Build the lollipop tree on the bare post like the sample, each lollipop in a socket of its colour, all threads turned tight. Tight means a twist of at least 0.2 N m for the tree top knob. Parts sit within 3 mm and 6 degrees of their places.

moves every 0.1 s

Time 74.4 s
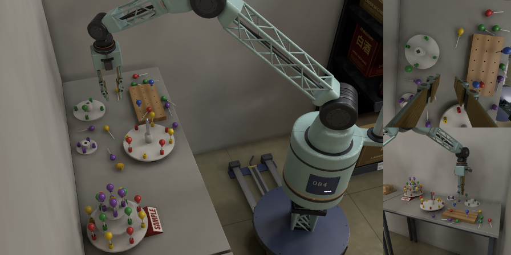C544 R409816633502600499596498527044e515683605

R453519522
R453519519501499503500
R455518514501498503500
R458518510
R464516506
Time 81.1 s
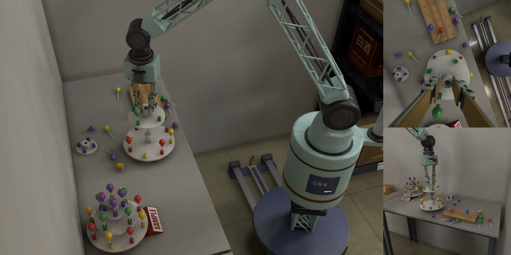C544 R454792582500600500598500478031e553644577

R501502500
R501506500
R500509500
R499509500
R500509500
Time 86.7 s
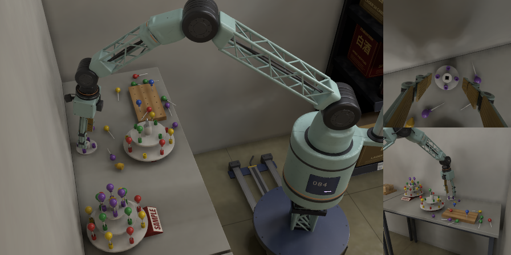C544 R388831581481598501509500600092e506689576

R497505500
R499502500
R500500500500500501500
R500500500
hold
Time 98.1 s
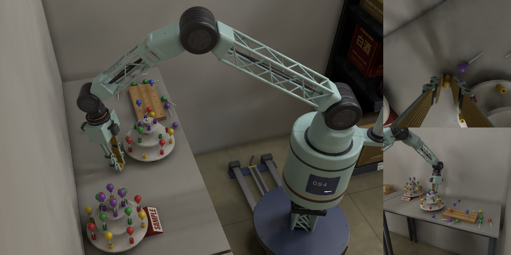C544 R424841553520598494529500596026e504692564

R499479508497495506500
R497473515495491510500
R498470519493490513500
R499473519492490514500
R501476520492490514500
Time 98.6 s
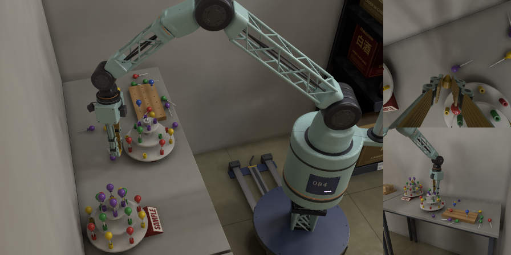C544 R423827561500599484511516598026e516675572

R502477519493489513500
R503478517493489513500
R503479516493489513500
R505480515492489513500
R506480514492489513500
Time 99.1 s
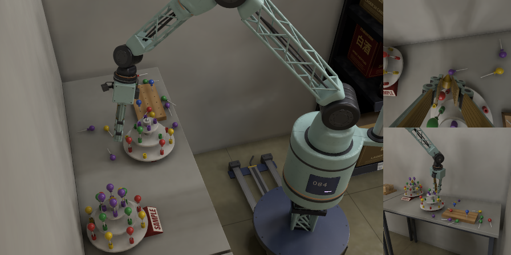C544 R425815570480593469484528595026e530662584

R506481514492489513500
R507482513492489513500
R507482513492489513500
R508481512492489514500
R508482511492488514500
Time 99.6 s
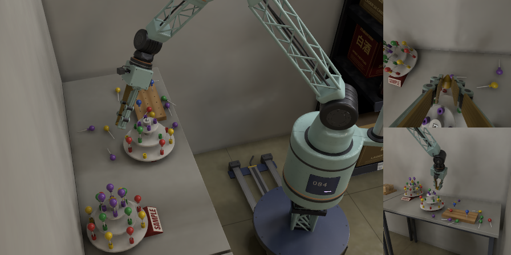C544 R429805577465580451458533584026e540655596

R509482511492488513500
R509483511492488513500
R510483511492488513500
R512483510491489514500
R513484509491488514500
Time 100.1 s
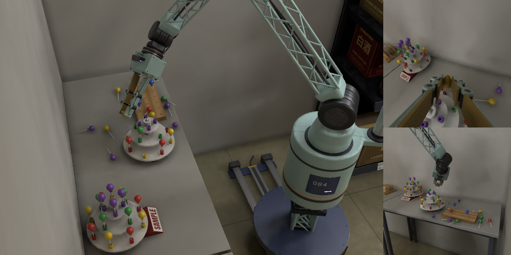C544 R435795583458562434433529569026e544655609

R515485508491488513500
R516485508491488513500
R519487507492488514500
R522490505491487513500
R526496502491487513500
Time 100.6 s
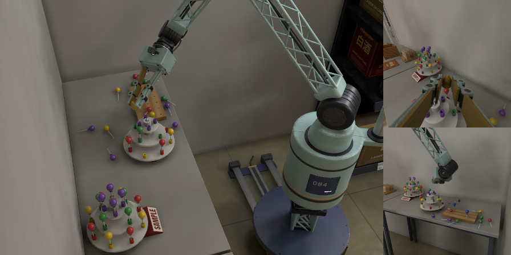C544 R445788587460541418415517550026e544660621

R527504500491487513500
R525516497491487513500
R519525497492488512500
R512525497493490509500
R506520497496493506500
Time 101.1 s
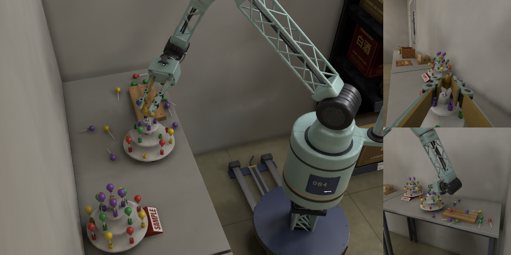C544 R455797587469522407405502532026e534675634

R502514498498496503500
R501508499
R500504500
R500501500501500500500
hold
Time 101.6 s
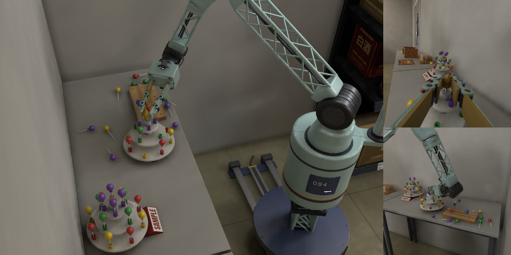C544 R455800586471520406404500530026e530680636

hold
R501502500
R501503500
R500504500
R500505500
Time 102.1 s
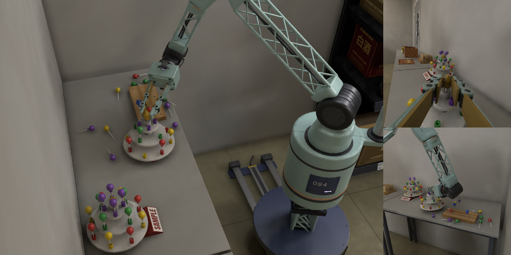C544 R455801586471521406404500530026e530681636

R500505500
R500505500
R500506499
R501505499
hold
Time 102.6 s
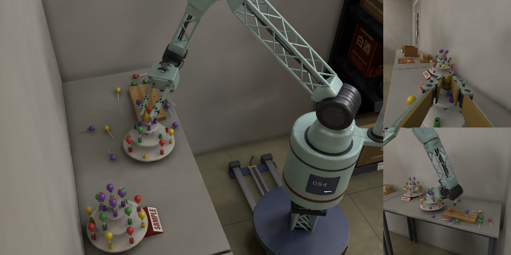C544 R455804586471520406404500530026e528683637

hold
R501501500500499499512
hold
hold
R501500499500500500500
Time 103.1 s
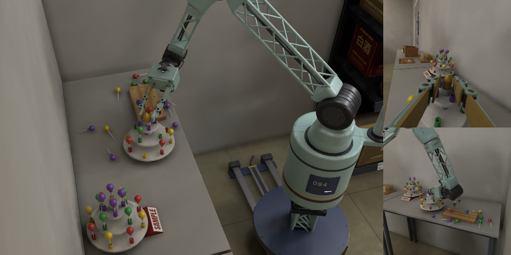C544 R455804586472521406404501529038e528683637

R500500499501500500500
R499499499507500497500
R499497499514500495500
R500496498518500495500
R499498498519500495500
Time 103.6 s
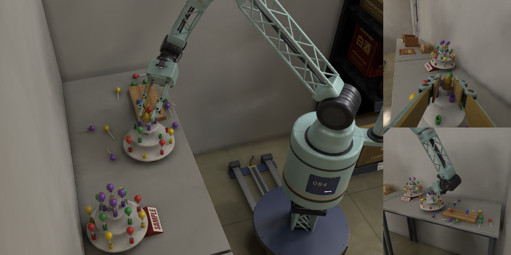C544 R455803586473540412404501529038e534673630

R499498499518500494500
R500498498518500494500
R500498498519500495500
R500498498519500495500
R500498499518500494500
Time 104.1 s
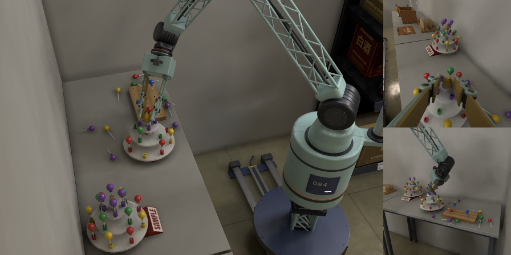C544 R455802585479568430404501529038e543657615

R499499498518500494500
R499499498519500495500
R500499498519500495500
R500499498518500495500
R500500497518500494500
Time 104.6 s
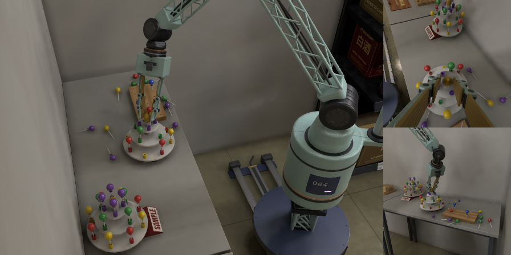C544 R454802584487589456404501530038e550648599

R500500497518500494500
R499500497519500494500
R500500498519500495500
R500500497518500495500
R500500497518500494500
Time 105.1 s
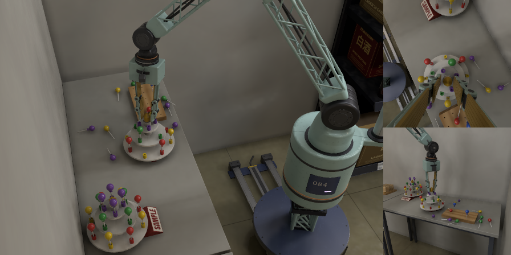C544 R454801583496599487405500530038e551645584

R499501497517497495500
R500502498512483497500
R501501500505468499500
R500501501501466500500
R501500500500472500500
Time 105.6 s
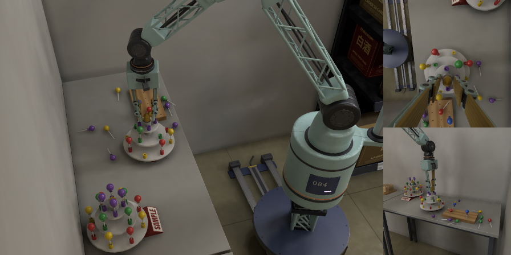C544 R454802582500600500401500487038e548647577

R501500499500484500500
hold
R500500500
R499500500500500500462
R500500500
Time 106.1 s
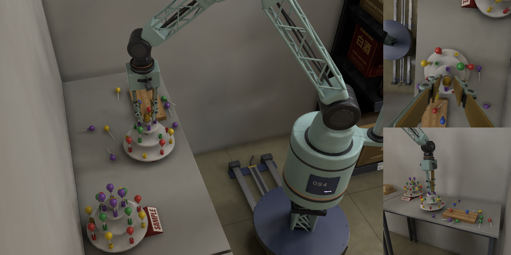C544 R454802582500600500403500478038e548646577

hold
hold
hold
hold
hold
hold
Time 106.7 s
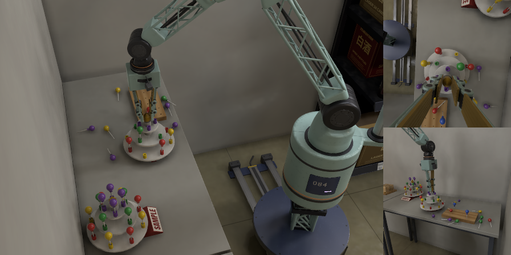C544 R454802582500600500402500478026e548646577

R501500501500517500500
R501500501500534500500
R501500500500539500500
R501500500500539500500
R501500501499540500500
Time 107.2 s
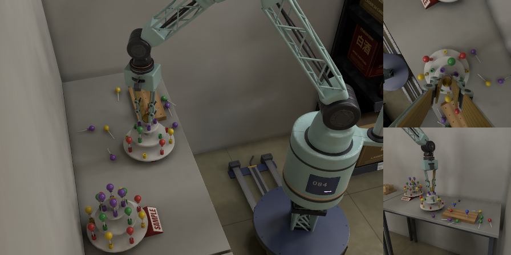C544 R453802582500600500408500539026e548647576

R502500501499540500500
R502500500500540500500
R502500500501540499500
R502500500500539499500
R503500500500539499500
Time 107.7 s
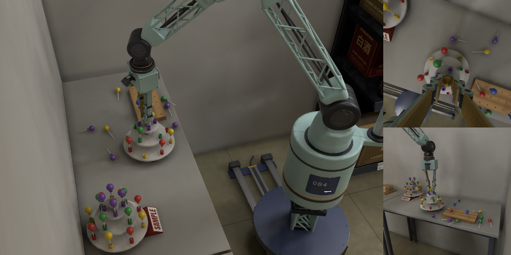C544 R453802582499600500460500592026e548647577

R503500500500540499500
R503500500500540499500
R503500499499540499500
R503500499499540499500
R503500499499540499500
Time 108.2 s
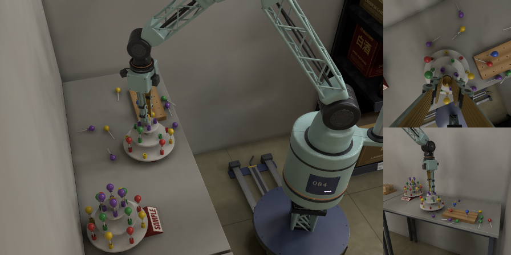C544 R453802583499600500534500594026e548647577

R503500499499539499500
R503500498499540500500
R503500498499540500500
R502500498499540499500
R502500498499540499500
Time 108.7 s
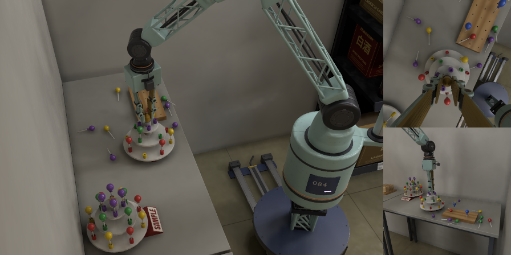C544 R453802583500600501589500545026e548646577

R502500498499539500500
R502500498499539500500
R501500497499540500500
R501500497499540500500
R501500497498539500500
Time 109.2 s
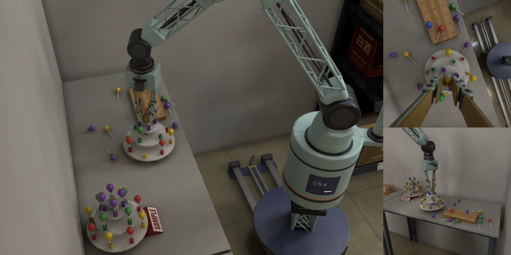C544 R454802583500600501596500472026e548647576

R501500498498539500500
R501500497499540500500
R500500497500540500500
R500500497499540500500
R500500498499539500500
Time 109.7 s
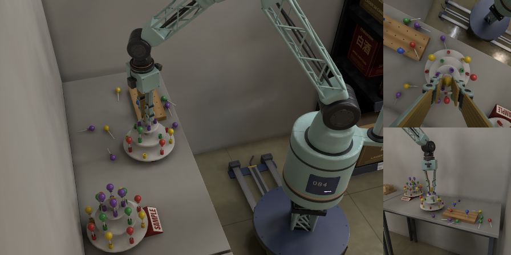C544 R454802583500600501550500414026e548647577

R500500498499536501500
R500500498499529501500
R500500498499515500500
hold
R499500498500501500500
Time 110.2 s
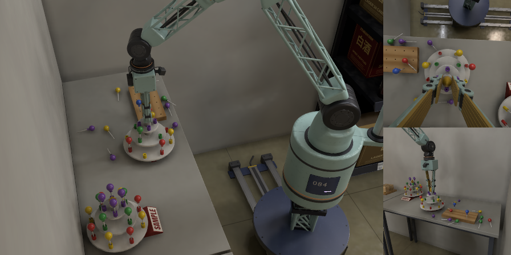C544 R454802583500600500519500402026e548647577

hold
hold
R500500499499500500510
R500500499499500500509
hold
hold
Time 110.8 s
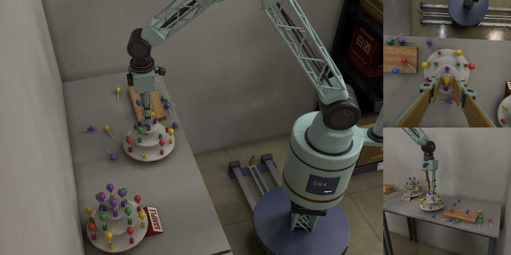C544 R454802582500600500519500402035e548647577

R500500500500494500500
R500500500500478500500
R500500500500465500500
R500500500500461500500
R500500500500461500500
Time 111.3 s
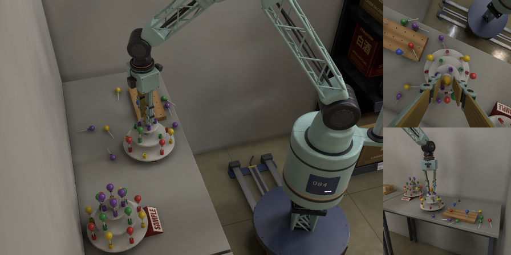C544 R454802582500600500560500420035e548647577

R500500500500461500500
R500500500500461500500
R500500500500461500500
R500500500500460500500
R500500500500460500500
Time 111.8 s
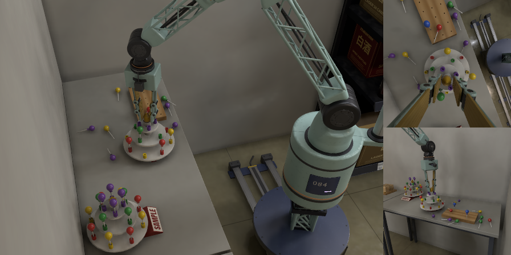C544 R454802582500600500599500484035e548647577

R500500500500461500500
R500500500500461500500
R500500500500461500500
R500500500500461500500
R500500500500461500500
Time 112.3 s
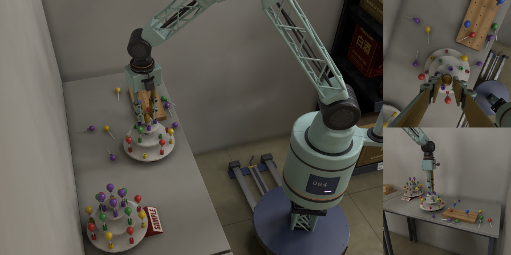C544 R454802582500600500583500556035e548646577

R500500500500461500500
R499500500500460500500
R499500500500460500500
R500500500500461500500
R501500500500461500500
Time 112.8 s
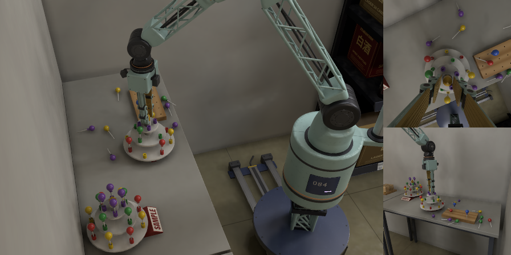C544 R454802582500600500521500598035e548647577

R500500500500461500500
R500500500500461500500
R500500500500461500500
R500500500500461500500
R500500500500461500500
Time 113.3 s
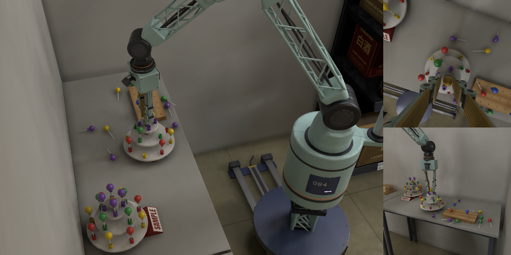C544 R454802582500600500447500585035e548647577

R500500500500461500500
R500500500500461500500
R500500500500461500500
R500500500500461500500
R500500500500461500500
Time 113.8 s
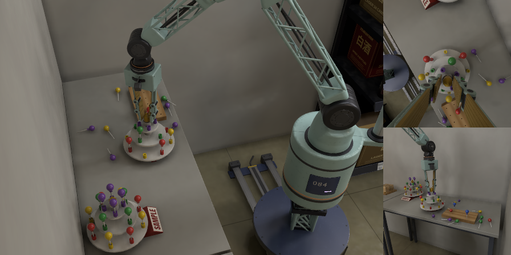C544 R454802582500600500403500526035e548647577

R500500500500460500500
R500500500500461500500
R500500500500461500500
R500500500500461500500
R500500500500461500500
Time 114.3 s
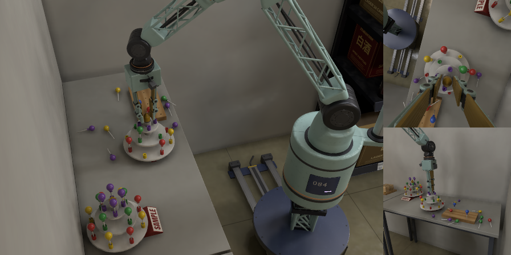C544 R454802582500600500413500452035e548647577

R500500500500460500500
R500500500500461500500
R500500500500464500500
R500500500500468500500
R500500500500480500500
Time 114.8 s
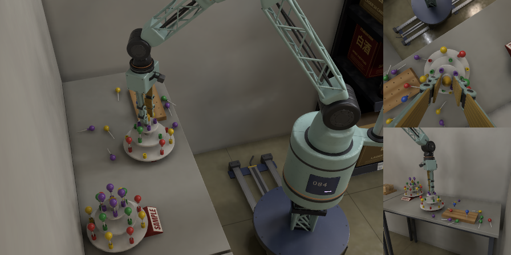C544 R454802582500600500465500406035e548647577

hold
hold
R500500500500501500465
hold
hold
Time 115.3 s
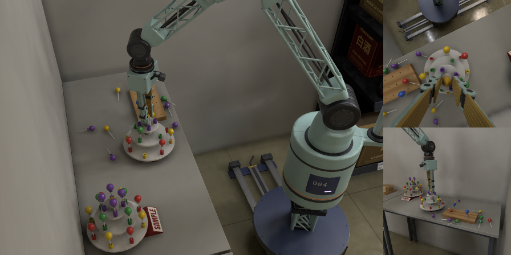C544 R454802582500600500471500404028e548647577

hold
hold
hold
R500500499500517500500
R500500499500534500500
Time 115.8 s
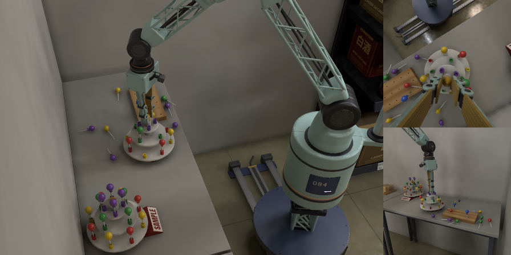C544 R454802582500600500454501411026e548647577

R500500499500539501500
R500500499500540501500
R500500500500540500500
R500500500499540500500
R501500500499540500500
